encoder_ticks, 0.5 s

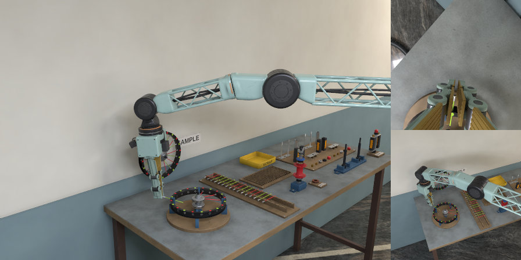R joints 2 83 22 0 80 3, 1118 -28 86, -8 1 -100, -8 -100 0, 5. Torso joints 260. Base. Camera 802 1319 733, 12 -95 -28, -99 -12 0
2066,2994,2296,2050,2956,2082,5,260,0,0,2048

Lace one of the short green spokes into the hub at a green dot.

2066,2979,2325,2050,2924,2082,0,260,0,0,2048
